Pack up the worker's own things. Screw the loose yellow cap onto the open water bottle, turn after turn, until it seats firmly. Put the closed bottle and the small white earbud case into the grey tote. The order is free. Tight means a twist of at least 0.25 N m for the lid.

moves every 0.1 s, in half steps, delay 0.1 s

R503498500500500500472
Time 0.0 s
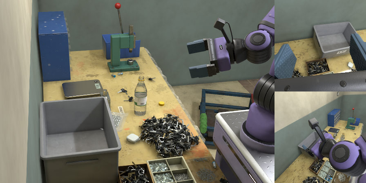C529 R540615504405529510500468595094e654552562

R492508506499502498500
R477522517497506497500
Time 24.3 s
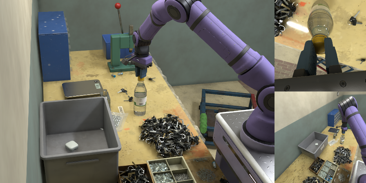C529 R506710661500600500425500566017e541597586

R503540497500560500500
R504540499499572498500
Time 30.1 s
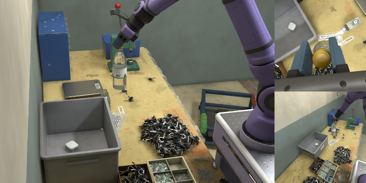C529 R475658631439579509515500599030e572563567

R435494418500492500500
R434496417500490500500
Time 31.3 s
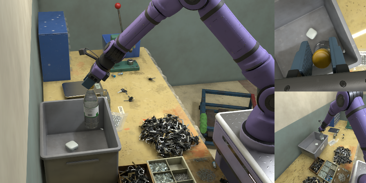C529 R448695600438579503504500600030e548582573

R504562499498498501500e491540576
R506552498
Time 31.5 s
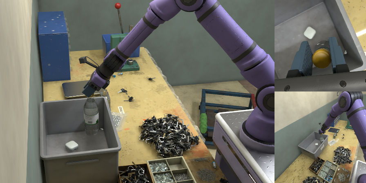C529 R448703600438579502504500600030e547587581

R504538499
R503528495501500502500
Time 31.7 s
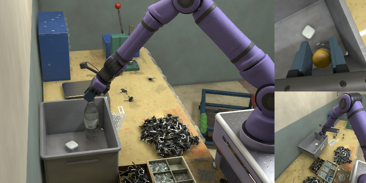C529 R448707599438578502503501600030e546589582

R503514500
R503504497
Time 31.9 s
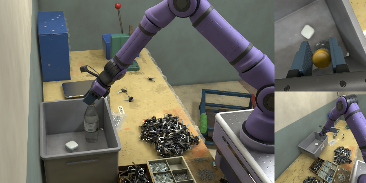C529 R448710600438578502504500600030e543591579

R503502500500500500525
hold
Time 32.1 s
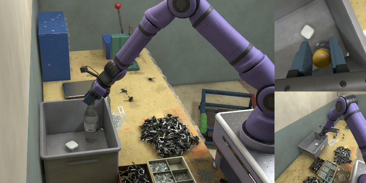C529 R448710600438578502504500600030e542591578

hold
hold
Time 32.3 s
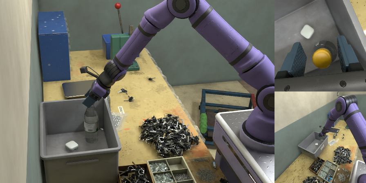C529 R448711600438578502504500600055e542591578

hold
hold
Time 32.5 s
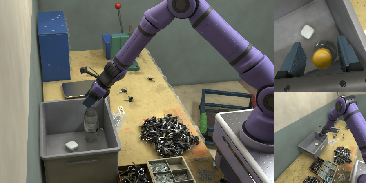C529 R448711600438578502504500600055e542591578

R510476499
R517450499
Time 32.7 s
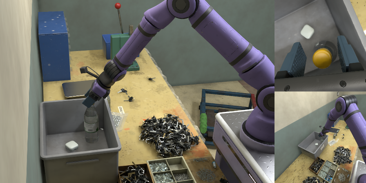C529 R448711600438578502504500600055e542591578

R527428498
R539420496e561444503
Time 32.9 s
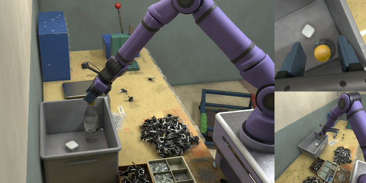C529 R450704600438578502504500600055e546588580

R548412498
R550416494
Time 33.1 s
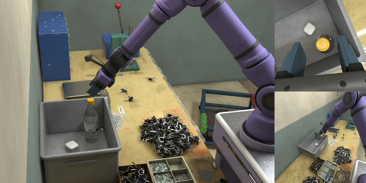C529 R454695599437578502504500600055e553581580

R541434496
R530454498
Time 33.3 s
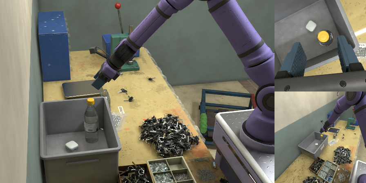C529 R459686599437578503504500600055e559574575

R516478500499500498500
hold
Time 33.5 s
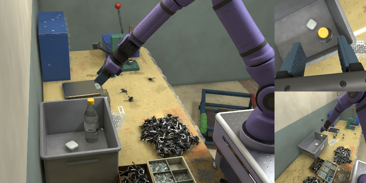C529 R462682599437578502504500600055e563571572

hold
hold
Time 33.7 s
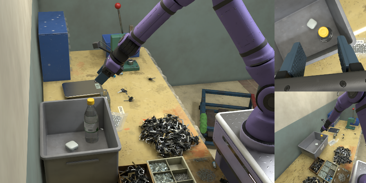C529 R462682599438578502504500600055e563570571

hold
hold
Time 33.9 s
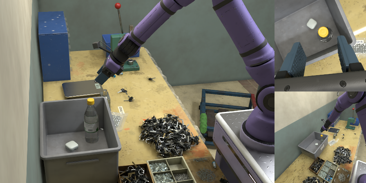C529 R462682599438578502504500600055e563570571

hold
hold
